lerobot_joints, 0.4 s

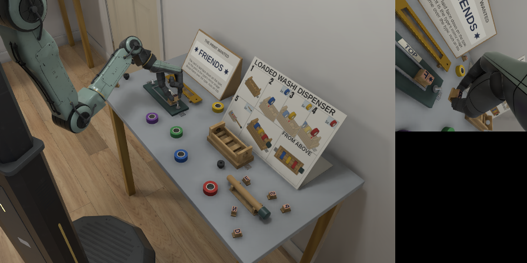R joints 2 4 107 -41 -86 16, 530 -167 94, -25 -42 -87, 83 -56 3, 6, tips 20 38 149, 22 72 150, 8 54 76, -13 51 67. Torso joints 705. Base. Camera -468 -767 996, 65 32 -69, 45 -89 1
{"j1.pos": 2.3, "j2.pos": 3.7, "j3.pos": 106.9, "j4.pos": -41.3, "j5.pos": -86.3, "j6.pos": 16.1, "grip.pos": 5, "thumb_x.pos": 19.9, "thumb_y.pos": 38.4, "thumb_z.pos": 148.5, "index_x.pos": 21.7, "index_y.pos": 72.5, "index_z.pos": 150.2, "middle_x.pos": 8.0, "middle_y.pos": 53.6, "middle_z.pos": 75.7, "ring_x.pos": -13.5, "ring_y.pos": 51.4, "ring_z.pos": 67.1, "t1.pos": 705.3, "forward.pos": 0.0, "left.pos": 0.0, "turn_left.pos": 0.0}

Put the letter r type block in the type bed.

{"j1.pos": -6.0, "j2.pos": 9.3, "j3.pos": 94.9, "j4.pos": -43.8, "j5.pos": -85.8, "j6.pos": 25.8, "grip.pos": 0, "thumb_x.pos": 21.3, "thumb_y.pos": 48.3, "thumb_z.pos": 146.1, "index_x.pos": 23.1, "index_y.pos": 62.6, "index_z.pos": 147.1, "middle_x.pos": 8.0, "middle_y.pos": 53.1, "middle_z.pos": 76.4, "ring_x.pos": -13.4, "ring_y.pos": 50.5, "ring_z.pos": 67.6, "t1.pos": 705.3, "forward.pos": 0.3, "left.pos": 0.0, "turn_left.pos": 0.0}
